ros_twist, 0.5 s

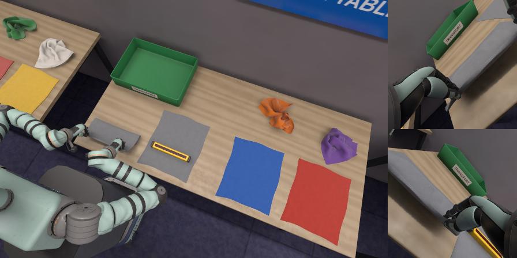R 363 -105 72, 0 0 -100, 100 -1 0, 0, tips 13 34 105, 23 42 105, 4 41 105. L 360 95 72, 0 0 -100, -100 0 0, 0, tips 11 -33 106, 17 -43 106, 4 -42 106. Base. Camera 242 -551 1122, 32 13 -94, 37 -93 0

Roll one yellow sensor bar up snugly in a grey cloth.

right_twist: {linear: {x: -0.038, y: 0.000, z: -0.053}, angular: {x: 0.00, y: 0.00, z: 0.00}}
right_gripper: {position: 0.000}
right_thumb: {thumb_x: 0.000, thumb_y: 0.000, thumb_z: 0.000}
right_index: {index_x: 0.000, index_y: 0.000, index_z: 0.000}
right_middle: {middle_x: 0.000, middle_y: 0.000, middle_z: 0.000}
left_twist: {linear: {x: -0.038, y: 0.001, z: -0.052}, angular: {x: 0.00, y: 0.00, z: 0.00}}
left_gripper: {position: 0.000}
left_thumb: {thumb_x: 0.000, thumb_y: 0.000, thumb_z: 0.000}
left_index: {index_x: 0.000, index_y: 0.000, index_z: 0.000}
left_middle: {middle_x: 0.000, middle_y: 0.000, middle_z: 0.000}
cmd_vel: {linear: {x: 0.000, y: 0.000}, angular: {z: 0.000}}
